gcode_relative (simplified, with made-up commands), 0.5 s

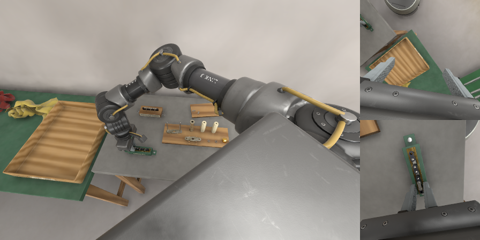R 483 -26 51, 0 0 -100, -76 65 0, 16. L 506 381 444, 0 0 -100, 0 100 0, 110. Head -35 55. Camera 110 -41 699, 47 -33 -82, -57 -82 0

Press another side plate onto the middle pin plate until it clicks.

T1 G91 G1 X3.2 Y-44.8 Z47.1 A-0.1 B-0.1 C2.0 S16.4
